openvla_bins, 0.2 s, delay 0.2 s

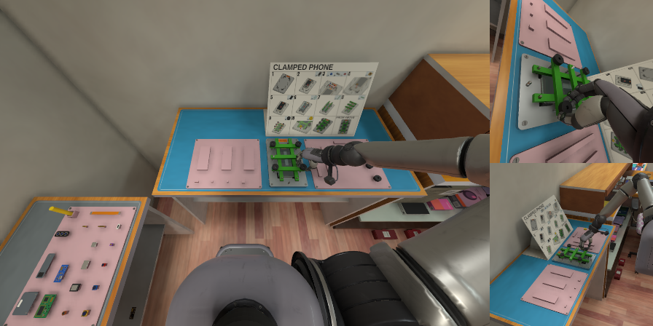R 227 14 631, 1 51 86, -70 -61 37, 18, tips 12 24 104, 20 54 105, 6 54 105, -8 34 48. Base. Head 0 59. Camera 602, 0 -52 -86

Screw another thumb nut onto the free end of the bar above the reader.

129 128 128 129 172 201 9 128 128 128 128 128 128 128 128 128 128 128 128 128 128 128 128 128
